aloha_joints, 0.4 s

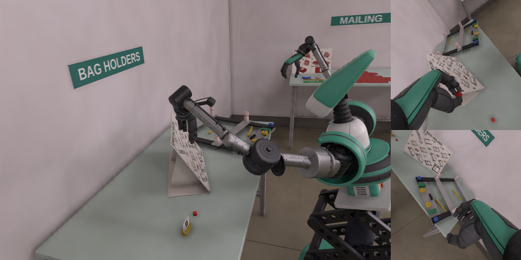R joints 128 66 -51 55 90 -116 -36, 475 -522 355, 0 1 -100, 83 56 1, 45, tips 15 17 124, 21 76 125, 4 76 125, -13 77 122, -28 79 109. L joints 127 53 -71 51 108 -107 -50, 570 399 300, -3 6 -100, -49 87 6, 9, tips 15 -34 124, 24 -58 125, 6 -58 125, -10 -42 56, -22 -42 51. Torso joints 132. Base. Camera -30 1179 753, 55 -74 -39, -82 -57 -8
[2.222, 0.931, -1.236, 0.899, 1.877, -1.870, -0.875, 0.09, 0.015, -0.034, 0.124, 0.024, -0.058, 0.125, 0.006, -0.058, 0.125, -0.010, -0.042, 0.056, -0.022, -0.042, 0.051, 2.233, 1.157, -0.882, 0.964, 1.569, -2.023, -0.635, 0.46, 0.015, 0.017, 0.124, 0.021, 0.076, 0.125, 0.004, 0.076, 0.125, -0.013, 0.077, 0.122, -0.028, 0.079, 0.109, 0.132, 0.000, 0.000, 0.000]

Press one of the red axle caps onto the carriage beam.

[2.172, 0.939, -1.209, 1.205, 1.971, -1.705, -0.588, 0.00, 0.016, -0.044, 0.121, 0.023, -0.053, 0.123, 0.006, -0.053, 0.123, -0.011, -0.043, 0.055, -0.022, -0.042, 0.051, 2.226, 1.161, -0.882, 0.969, 1.573, -2.020, -0.634, 0.46, 0.015, 0.017, 0.124, 0.021, 0.076, 0.125, 0.004, 0.076, 0.125, -0.013, 0.077, 0.122, -0.028, 0.079, 0.109, 0.133, 0.000, 0.000, 0.000]
